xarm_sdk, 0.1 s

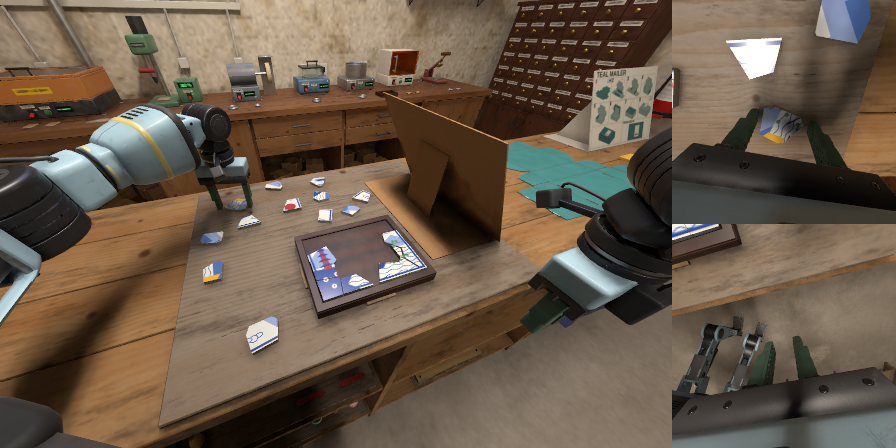R 415 -230 103, 0 0 -100, 50 -87 0, 25. L 668 371 31, 0 2 -100, -29 96 2, 68. Base. Head 10 41. Camera 229 14 390, 74 13 -66, 17 -99 0
right.set_servo_cartesian([414.5, -229.6, 103.2, 179.8, 0.2, 29.9])
right.set_gripper_position(197)
left.set_servo_cartesian([668.4, 370.5, 31.4, 178.8, 0.2, -162.9])
left.set_gripper_position(527)
base.move(0.0, 0.0, 0.0)
head.move(9.9, 41.3)

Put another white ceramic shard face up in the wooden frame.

right.set_servo_cartesian([414.6, -229.4, 103.3, 179.8, 0.2, 29.9])
left.set_servo_cartesian([668.3, 370.5, 30.9, 178.9, 0.5, -162.9])
left.set_gripper_position(218)
base.move(0.1, -0.1, 0.0)
